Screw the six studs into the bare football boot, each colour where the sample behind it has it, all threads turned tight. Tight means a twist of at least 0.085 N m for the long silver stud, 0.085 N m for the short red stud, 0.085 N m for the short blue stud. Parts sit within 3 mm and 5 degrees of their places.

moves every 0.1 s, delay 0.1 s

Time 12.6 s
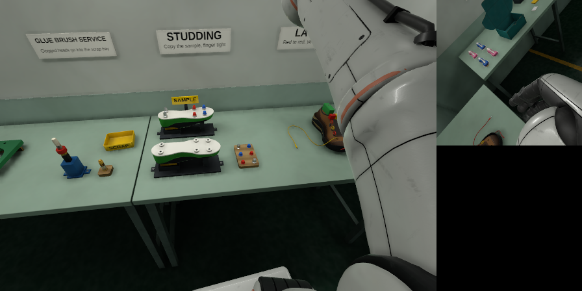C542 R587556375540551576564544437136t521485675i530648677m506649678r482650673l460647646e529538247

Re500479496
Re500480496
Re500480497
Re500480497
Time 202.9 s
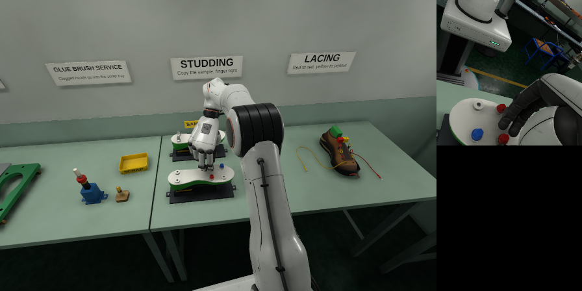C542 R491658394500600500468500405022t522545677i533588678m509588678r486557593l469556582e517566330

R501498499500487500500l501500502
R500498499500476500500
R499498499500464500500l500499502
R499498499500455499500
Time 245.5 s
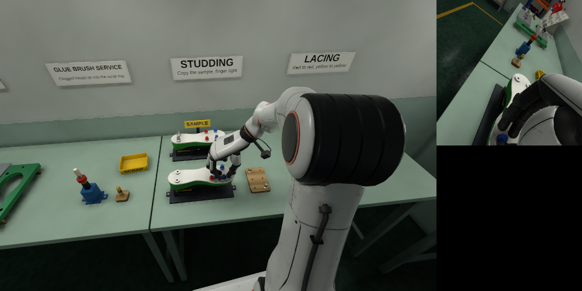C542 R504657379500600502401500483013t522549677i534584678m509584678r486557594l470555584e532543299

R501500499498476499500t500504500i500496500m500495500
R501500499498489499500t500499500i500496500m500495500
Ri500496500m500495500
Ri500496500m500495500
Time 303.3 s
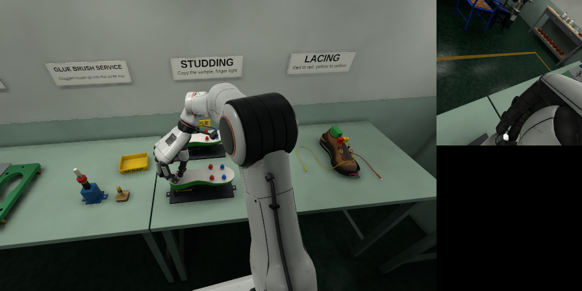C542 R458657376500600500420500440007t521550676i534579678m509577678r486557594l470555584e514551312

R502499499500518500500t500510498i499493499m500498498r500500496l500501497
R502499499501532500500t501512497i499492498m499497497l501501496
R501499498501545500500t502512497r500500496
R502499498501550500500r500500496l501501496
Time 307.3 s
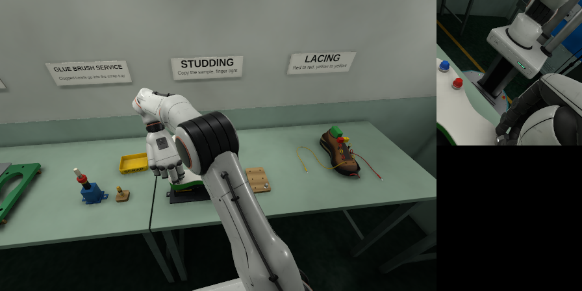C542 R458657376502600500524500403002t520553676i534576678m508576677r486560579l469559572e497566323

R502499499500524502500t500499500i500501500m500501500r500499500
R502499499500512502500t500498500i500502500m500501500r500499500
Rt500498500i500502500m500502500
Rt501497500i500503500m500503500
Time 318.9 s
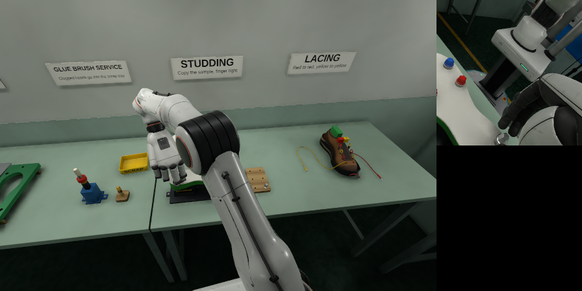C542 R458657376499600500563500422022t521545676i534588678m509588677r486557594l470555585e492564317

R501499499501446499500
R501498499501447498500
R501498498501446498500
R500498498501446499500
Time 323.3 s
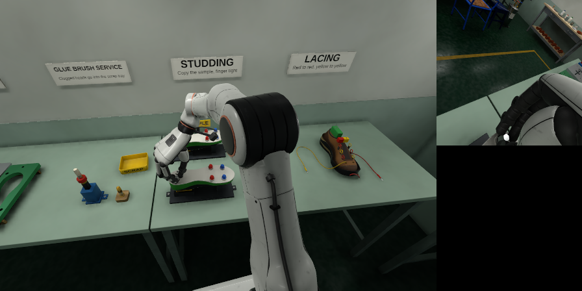C542 R458657376500600499415500447004t521551676i533577678m508577677r486557591l470556582e515549309

R501498499501546500500t501507498i499496498r499500496
R501499498501549501500t502508497i499495498r499500496l501501496
R501499498502547501500m500497498r500501496l500501497
R501499498502542501500t502509498m500496499r500501496l500501497
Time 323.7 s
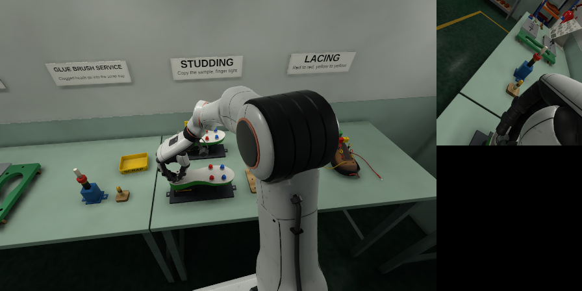C542 R458657376501600498400501510004t521551676i534576677m509577677r486557586l470557577e521541292

R501498498502534500500r500501496l500501497
R501498498502528500500r500501496l500501497
R501499498501525500500i498494498m500495498
R501499498501521500500t502510497r499502498l500501498
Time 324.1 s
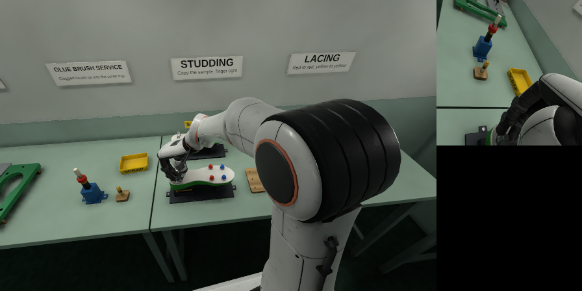C542 R458657376500600499417501556004t521552676i534577678m509577678r486558581l469558574e524538281

R500499499501519500500
R500499499501516500500
R500499499501514499500i499493498m499495498r500502499
R500499499501513499500
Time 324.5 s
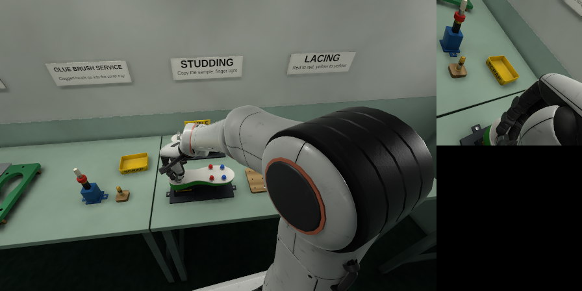C542 R458657376500600499436500577004t521552676i533577678m509577678r486560580l469559572e525538277

R500499499500513500500
R501499499500512500500
R500499499500512500500
R500499499500513499500
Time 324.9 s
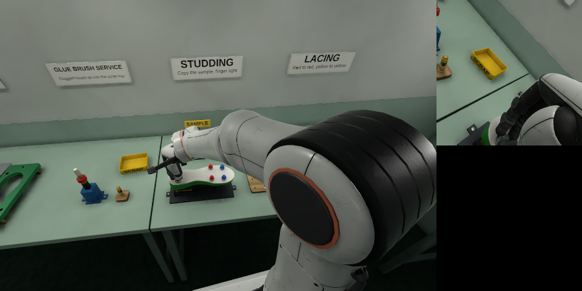C542 R458657376500600499452500588003t520552676i534575678m508577678r486561579l469559572e525537276

R500500499500514499500
R500500499501516499500
R500499499501518499500
R500500500500522500500
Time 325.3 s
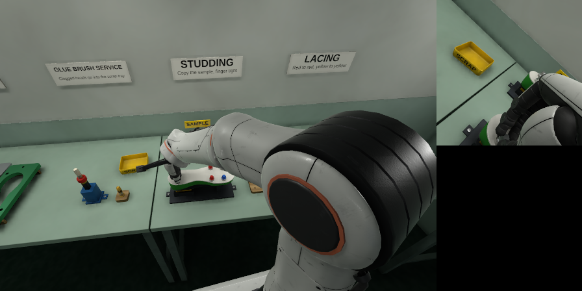C542 R458657376500600500473500596003t520552676i534575678m508577678r486561579l469559572e523538276

R500500500500529500500
R500499500500534499500
R500499500500539499500
R500499501500545499500
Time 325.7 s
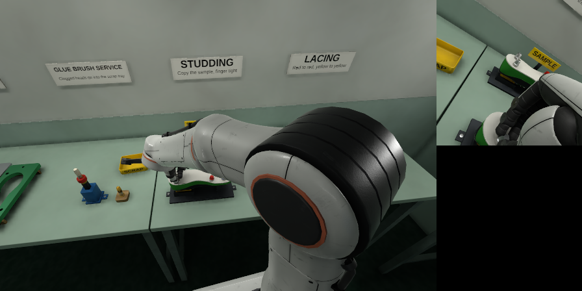C542 R458657376499600500519501598003t520552676i534575678m508577678r486561579l469559572e517539280

R500499500500548498500
R500500500499551498500
R500500500499552499500
R501500500499552499500t503510497
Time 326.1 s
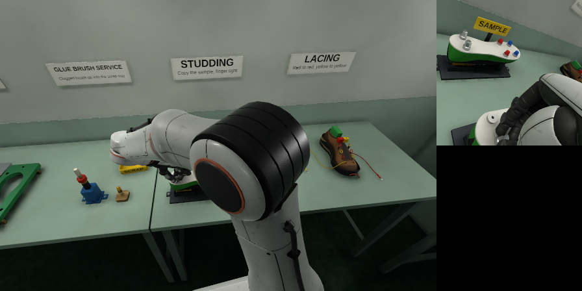C542 R458657376499600501579500561003t520552676i534575678m508577678r486561579l469559572e501546292

R501500500499554499500
R501499500499553500500
R501500500499554500500
R501500499499554500500
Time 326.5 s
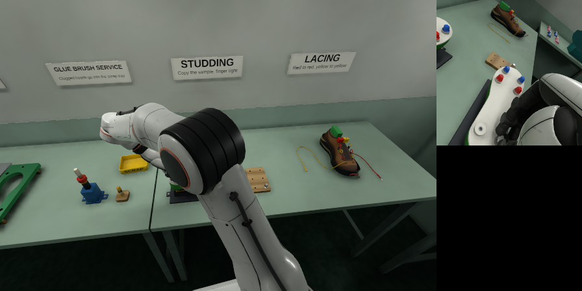C542 R458657376500600501599500484003t521552676i534576678m508577678r486561579l469559572e491558308

R501500499499554501500
R502500500499554501500
R502499499499553501500
R502499499499552502500
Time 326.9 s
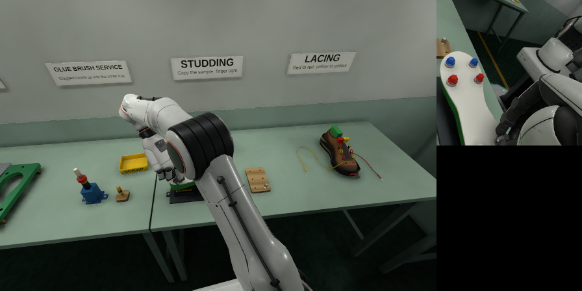C542 R458657376501600501557500418002t521552676i534576678m508576677r486561579l469559572e493566320

R502499499500547502500t502506499i499497499m500497499
R502499499500536502500t500501500i500499500m500499500
R501499499500523502500t500499500i500501500m500501500
R501499499500510502500t500499500i500502500m500502500
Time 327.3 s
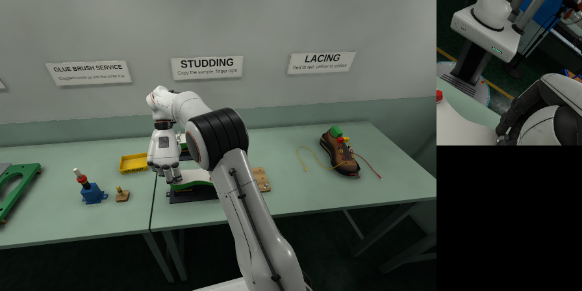C542 R458657376501600500498500400004t521551677i534576678m508577678r486561579l469559572e500564322

Rt500498500i500503500m500503500
R501499499500500501500t500498500i500503500m500503500
Rt501493499i501512500m500510500r500498503l501498503
Rt501494500i500512500r500498505l500498505
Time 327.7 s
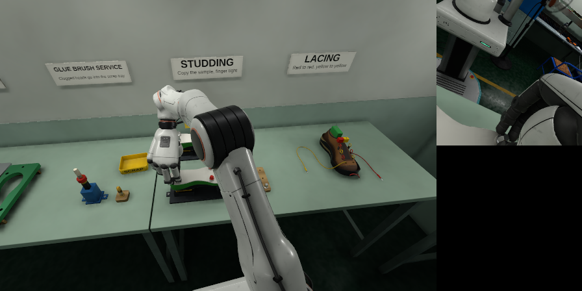C542 R458657376500600500493500400010t520549676i534579678m508580678r486561579l469559572e501563322

Rt501497500i499507500r500495507l501496506
R501499500500496500500i499501500r500498508l501498507
R501499500500486500500r500500506l501500505
R501500499500474500500r500501505l500501504
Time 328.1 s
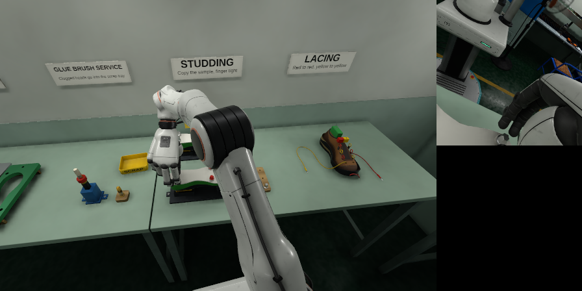C542 R458657376500600500499500400023t522544676i534588678m508588678r486557588l470555580e499564322

R500500499500461500500r500500503l501500503
R500500499500452499500r500500503l500500502
R500499499500448499500r500500502l501500502
R500499499500447499500
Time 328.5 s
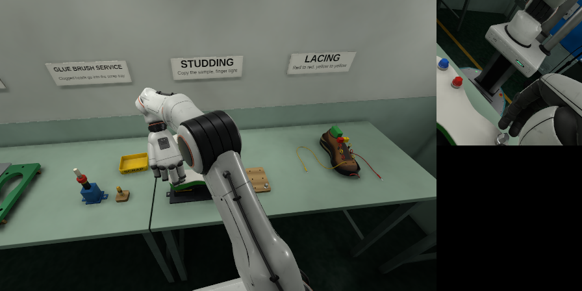C542 R458657376499600500556501417022t522544676i534588678m508588678r486557593l470556584e492565318

R500499498501446498500
R501499498501446498500
R501498499501446499500
R501498499501446499500
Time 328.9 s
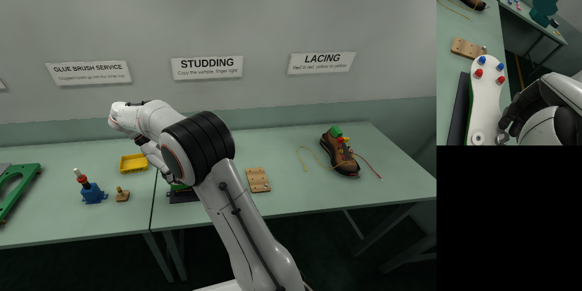C542 R458658376499600499599501484022t522544676i534588678m508588678r486557594l470556585e492555305

R501498498501446499500
R501498498501446500500
R501498498501447500500
R501498498501448500500
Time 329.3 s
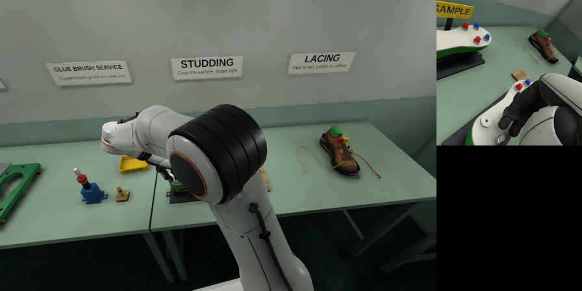C542 R458658376500600499579501561022t522544676i534588678m508588678r486557594l470556585e505544290

R501498498501451501500
R501499498501451501500
R501499498501457501500
R502498499501464501500
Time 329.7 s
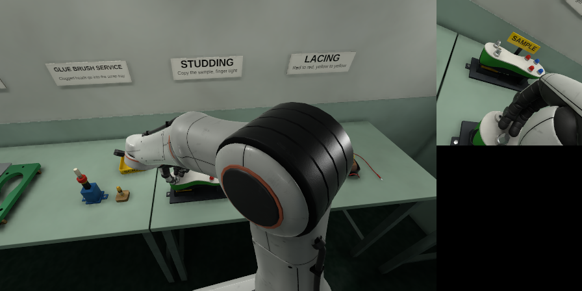C542 R458658376501600499517501598022t522544676i534588678m508588678r486557594l470556585e518539279

R502498499500468502500
R501499499500474502500
R501498500501479501500
R501498500501482501500
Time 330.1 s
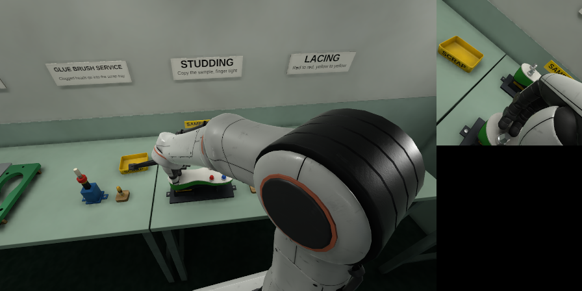C542 R458658376501600499473501596022t522544676i534588678m508588678r486557594l470556585e523538276

R502498500500485501500
R502499500500487501500
R501499500500488501500
R501499500500488501500
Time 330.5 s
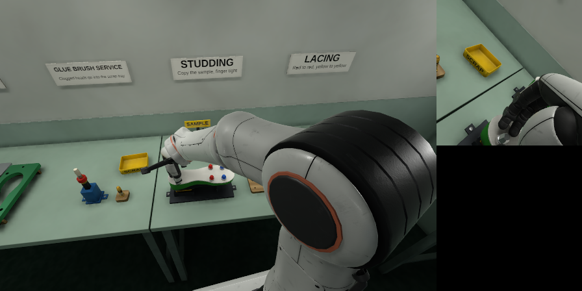C542 R458657376501600500452501588022t522544676i534588678m508588678r486557594l470556585e525538276

R501499500500488501500
R502500500500487500500
R501500499500486500500
R501499499500484500500
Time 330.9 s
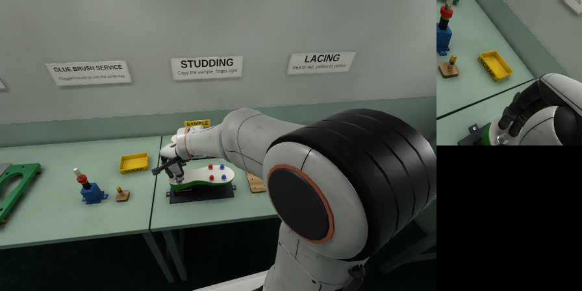C542 R458658376501600500436501577022t522544676i534588678m508588678r486557594l470556585e524538278

R501499500500483501500
R501499500499481501500
R501499500499476500500
R501499500500472500500
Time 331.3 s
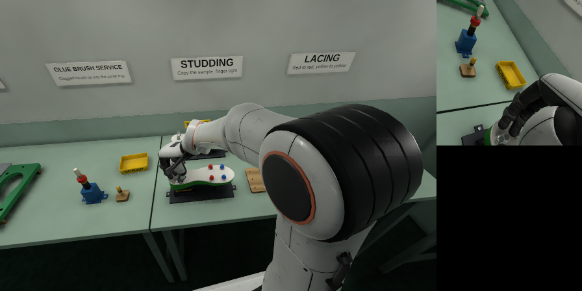C542 R458657376501600500417501556022t522544676i534588678m508588678r486557594l470556585e523539283

R501500500500469501500
R501500500499463500500
R501501501499456500500
R501502502498452500500
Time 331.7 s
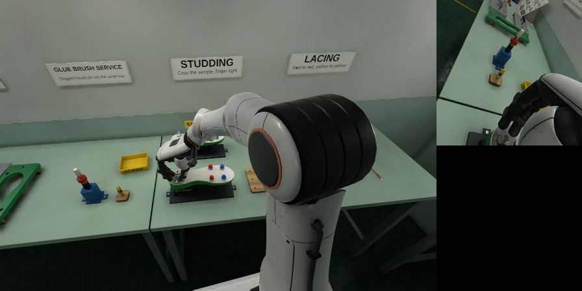C542 R457657376500600501400500507022t522544676i534588678m508588678r486557594l470556585e520543296

R501502501498451499500
R501501501498460499500
R501501500498473499500t500501500i500498500m500498500
R502501499499486499500t500504500i500496500m501496500
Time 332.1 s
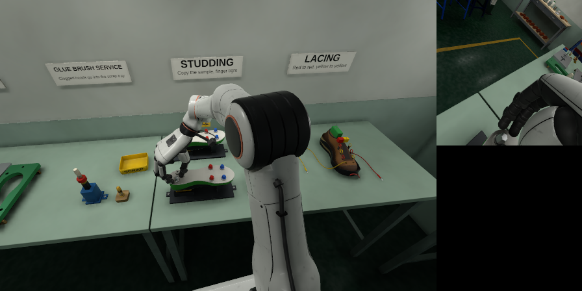C542 R457657377499600501416500446022t522544676i534588678m508588678r486557594l470556585e514551311

R502500499499495499500i500495500m501496500
Rt500504500i500495500m500495500
Rt500503500i500495500m500495500
R501500499t499503500i500495500m500495500
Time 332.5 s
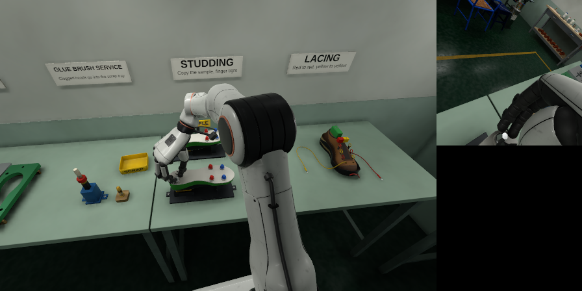C542 R457658377500600500420500439013t522549676i534583678m509583678r486557594l470556585e513552313

Rt499504500i499500500m500495500
Rt500499500i500501500m500495500
Rm500495500
Rt500505499i500496499m500499499
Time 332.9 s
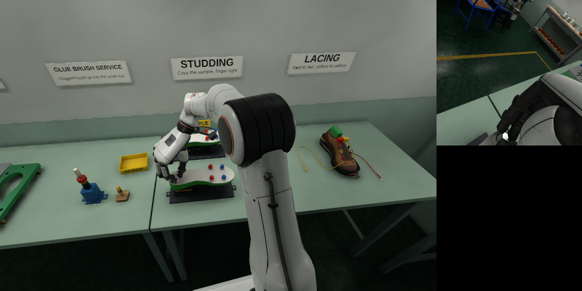C542 R457658377500600500420500440008t521550677i534582678m509576678r486557594l470556585e513552313

Rt501516496i498491497m499496497r500500497l500500497
Rt502521494i498489497m499494496r500500496l501500496
Rt502520493i498489496r500500496
Rt503522492i497487495m500495497r500500496l501501496
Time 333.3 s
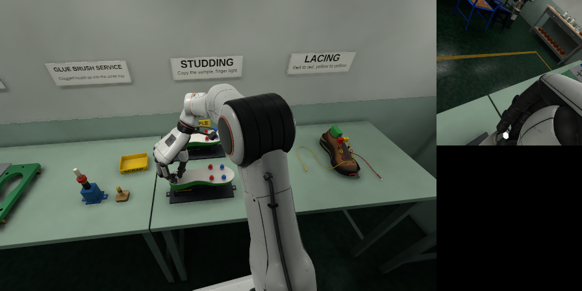C542 R457658377500600500420500440002t521553676i534581678m508572675r486557590l470556582e513552313

Rt503524491i497486494m500495497r500500496
Rt503524490m500494497r499500496l500501497
Ri497486495r499501496l500501497
R500499498500501500500r500501496l500501497
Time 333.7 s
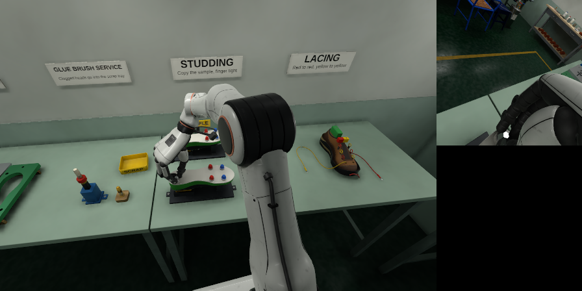C542 R458658377500600500420500440001t521554676i535580678m509572675r486557586l470557578e513552313

R500499498500509500500
R500499499500520500500t503524491r500501497l500501497
R501499499501533501500
R501500498501545501500m499495498r499502498l500501498
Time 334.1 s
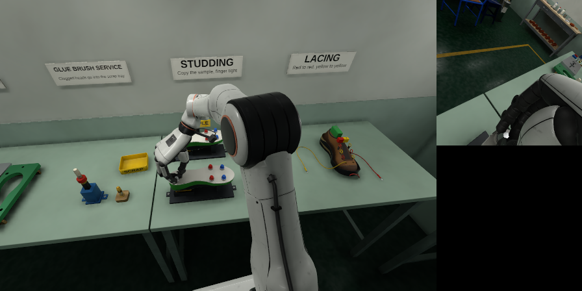C542 R458658377501600499410500457001t521554676i534580678m509571675r486558582l469558574e516548307

R501500498501549500500
R501501498501549500500
R501501498502543501500i497487495m500494497r500502499
R501501498502536501500
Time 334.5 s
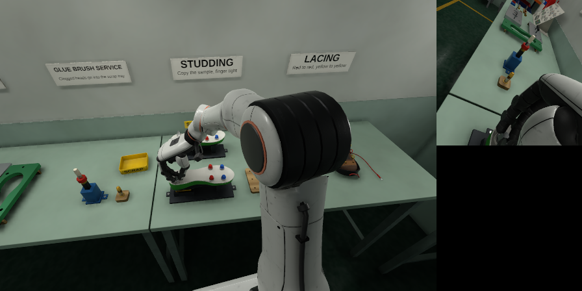C542 R458658377500600498404501527000t520554676i534579678m508571675r486560580l469559573e522540289

R500501498502531500500
R500501498501526499500
R500501498501522499500
R500501499501518500500
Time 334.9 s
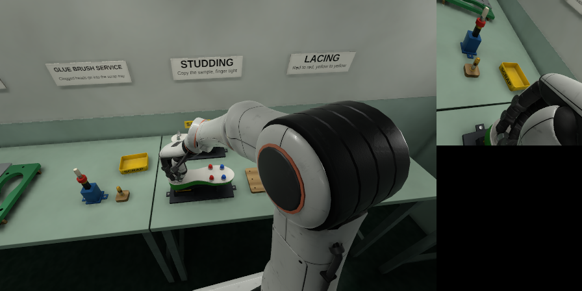C542 R458658377500600499424501565000t520554676i535579678m509571675r486561580l469559573e524538280

R500501499501516500500
R500501499501514500500
R500501499501513499500
R500501499500512499500
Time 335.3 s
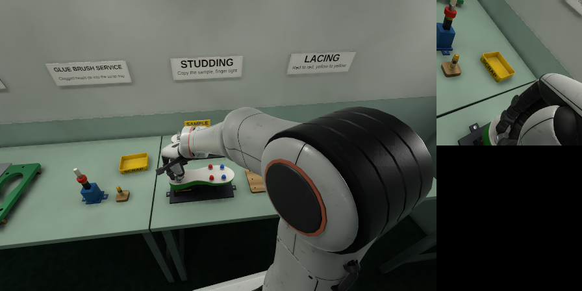C542 R458658376500600500441500581000t521554675i535579678m509571675r486561580l469559573e524538277

R500501499500512500500
R500501499500512500500
R500501499500512500500
R500501499500514499500
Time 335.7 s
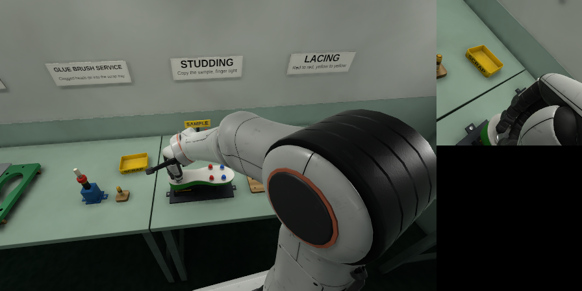C542 R459658376500600499457500590000t520554675i535579678m509571675r486561580l469559573e524538276

R500501499500515499500
R500501499500518499500
R500501499500523500500
R500501499501525500500
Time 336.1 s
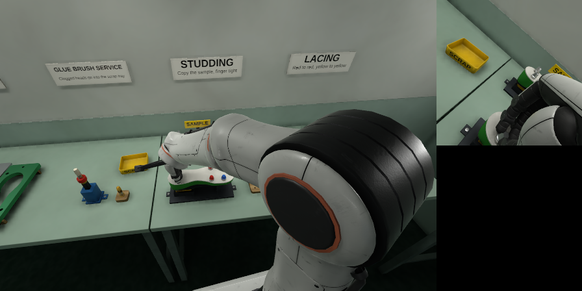C542 R459658376500600499481501598000t521554675i535579678m509571675r486561580l469559573e522538277

R499501499500531499500
R499501499500540499500
R499501499500546499500
R499501499500549499500
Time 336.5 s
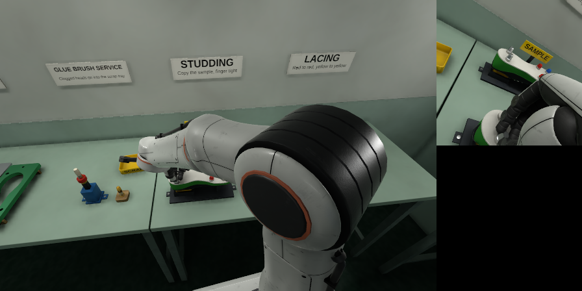C542 R458658376499600500534500594000t521554675i535580678m509571675r486561580l469559573e513540283

R499501500499549499500
R500501500499551499500
R500501500499552499500
R500501500499553499500
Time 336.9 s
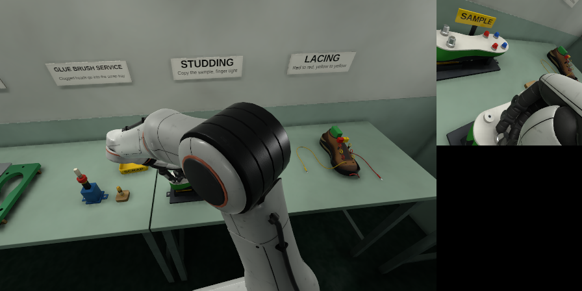C542 R458658376500600501589500545000t521554675i535580678m509571675r486561580l469559573e498549296

R500501500499551500500
R500501500499552501500
R501501500499551501500
R501501500499548500500
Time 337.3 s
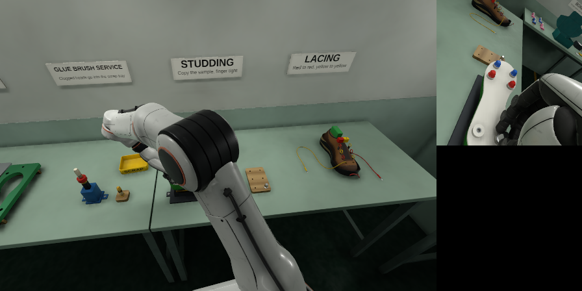C542 R457658376500600501595500470000t518555675i535579678m509572675r486561580l469559573e490560311

R501501499499543500500
R501500500499536501500t509523492i495486495m499493497
R502500500499527502500
R502500499499519501500
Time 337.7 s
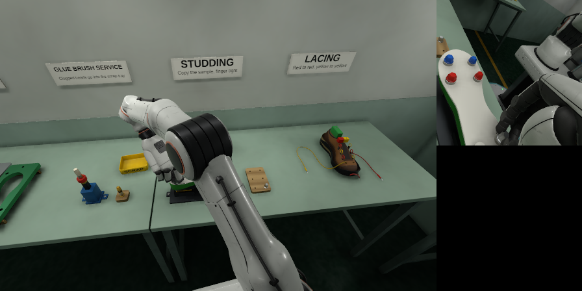C542 R457658376501600500562500422000t515557675i535579678m509572675r486561580l469559573e491566319

R501500499500512501500t511523492
R501500499500506501500
R501500498
Rt513523492m499492496
